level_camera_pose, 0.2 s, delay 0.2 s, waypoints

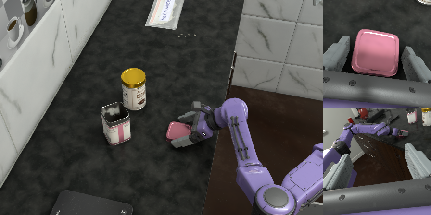R 560 744 1155, -70 17 -70, -66 22 72, 94. L 73 1037 854, -74 64 18, 24 0 97, 94. Camera 1056, 1 73 68, 100 -1 0
R640686539430517430434522572094 L518759464426564518524500597094

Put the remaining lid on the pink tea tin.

L518759463426564518524500597041
